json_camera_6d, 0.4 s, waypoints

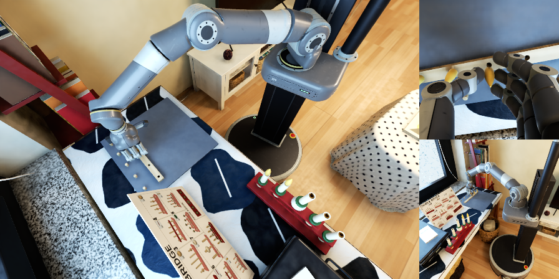R -328 46 866, 3 50 87, 47 76 -45, 14, tips 0 -19 176, 30 14 178, 0 18 178, -30 14 177. Base. Camera 831, -4 -50 -87
{"arm": {"position": [-0.328, 0.046, 0.866], "rotation": [0.882, -0.423, 0.208, 0.470, 0.756, -0.455], "gripper": 0.014, "thumb": [0.000, -0.019, 0.176], "index": [0.030, 0.014, 0.178], "middle": [0.000, 0.018, 0.178], "ring": [-0.030, 0.014, 0.177]}, "base": [0.000, 0.000, 0.000]}

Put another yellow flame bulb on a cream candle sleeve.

{"arm": {"position": [-0.273, 0.052, 0.791], "rotation": [0.801, -0.534, 0.272, 0.598, 0.685, -0.416], "gripper": 0.000, "thumb": [0.000, -0.016, 0.176], "index": [0.030, 0.012, 0.178], "middle": [0.000, 0.013, 0.178], "ring": [-0.030, 0.013, 0.178]}, "base": [0.001, 0.000, 0.000]}
